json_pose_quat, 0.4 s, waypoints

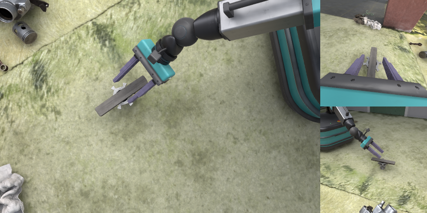R 805 27 145, 73 35 -59, 43 -90 0, 70. Camera 721 168 955, -2 -8 -100, -99 17 0
{"arm": {"position": [0.805, 0.027, 0.145], "rotation": [0.101, -0.869, -0.199, -0.442], "gripper": 0.070}}

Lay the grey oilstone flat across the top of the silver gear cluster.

{"arm": {"position": [0.776, 0.012, 0.179]}}
